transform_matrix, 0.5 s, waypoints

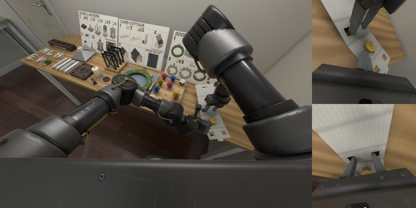R 446 -324 805, -7 -1 -100, 11 -99 1, 45. L 368 -285 796, 34 -74 -58, -72 -60 35, 0. Base. Camera 119 2 1350, 56 0 -83, 1 -100 0
right matrix: 0.992 0.110 -0.068 0.446 0.109 -0.994 -0.013 -0.324 -0.069 0.005 -0.998 0.805; gripper: 0.045
left matrix: 0.608 -0.717 0.341 0.368 -0.293 -0.602 -0.743 -0.285 0.738 0.352 -0.576 0.796; gripper: 0.000
base: 0.000 0.000 0.000

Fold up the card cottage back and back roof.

right matrix: 0.972 0.109 0.208 0.436 0.106 -0.994 0.025 -0.327 0.209 -0.002 -0.978 0.813; gripper: 0.042
left matrix: 0.613 -0.715 0.335 0.370 -0.312 -0.609 -0.730 -0.284 0.726 0.343 -0.596 0.785
